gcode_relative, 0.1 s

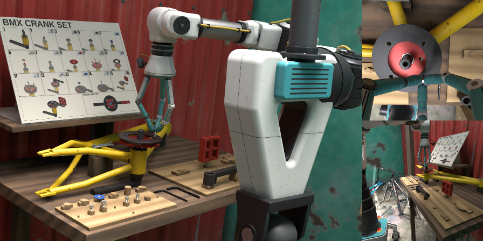R 526 -69 173, -1 -1 -100, -35 -94 1, 5, tips 0 -8 200, 8 5 199, -8 4 199. Base. Camera -675 800 531, 76 -61 -22, -60 -79 11

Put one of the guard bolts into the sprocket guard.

G91 G1 X0.5 Y-0.6 Z-1.3 A0.0 B0.0 C0.0 S0.0
